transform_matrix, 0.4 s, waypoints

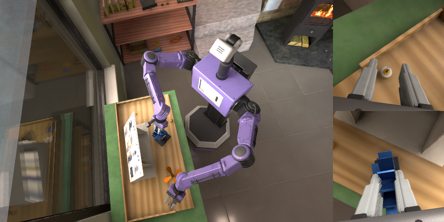R 531 -49 204, 34 4 -94, 11 -99 0, 23. L 752 318 108, 70 17 -70, 23 -97 0, 36. Base. Camera 633 308 1314, -19 -35 -92, -76 64 -9
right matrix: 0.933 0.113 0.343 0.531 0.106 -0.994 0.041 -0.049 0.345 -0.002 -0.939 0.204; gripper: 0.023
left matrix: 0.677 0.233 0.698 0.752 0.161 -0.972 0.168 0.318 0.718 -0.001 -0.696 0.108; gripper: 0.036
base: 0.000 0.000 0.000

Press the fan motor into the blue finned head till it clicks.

right matrix: 0.932 0.114 0.344 0.532 0.105 -0.993 0.046 -0.048 0.347 -0.007 -0.938 0.200; gripper: 0.000
left matrix: 0.677 0.227 0.700 0.763 0.154 -0.974 0.166 0.319 0.719 -0.004 -0.695 0.084
base: 0.000 0.000 0.001
